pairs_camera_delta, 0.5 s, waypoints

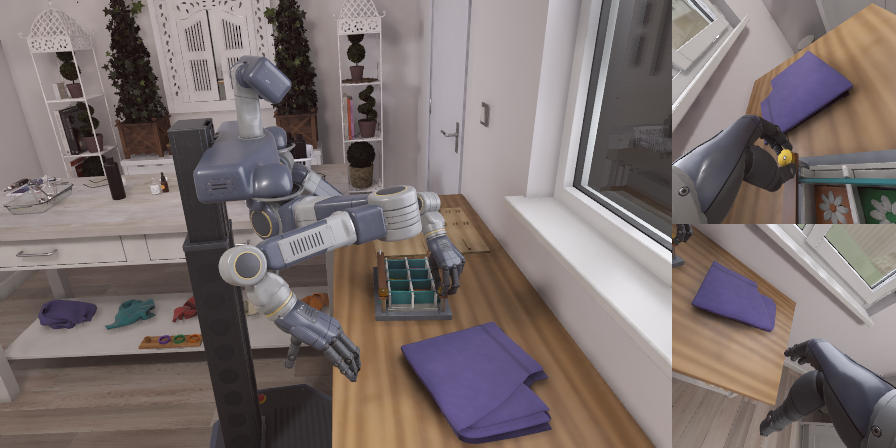R -26 252 816, 6 92 40, 99 1 -15, 96, tips 15 -12 123, 21 106 124, 4 106 125, -13 107 122, -28 104 102. L 289 174 1228, 8 93 37, -36 -31 88, 18, tips 16 -31 124, 24 -63 125, 5 -64 125, -10 -41 58, -21 -41 52. Base. Camera 755, -5 -92 -40

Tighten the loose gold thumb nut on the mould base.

R: position x=+0 y=+0 z=+0 | L: position x=+2 y=+0 z=+0 rotation rx=+2.6 ry=+43.4 rz=+19.2 grip=-15 thumb thumb_x=+0 thumb_y=-21 thumb_z=-7 index index_x=-1 index_y=+10 index_z=-3 middle middle_x=+0 middle_y=+10 middle_z=-4 ring ring_x=+0 ring_y=-1 ring_z=-1 little little_x=+0 little_y=-1 little_z=-1 | base forward=+0 left=+0 turn_left=+0.0
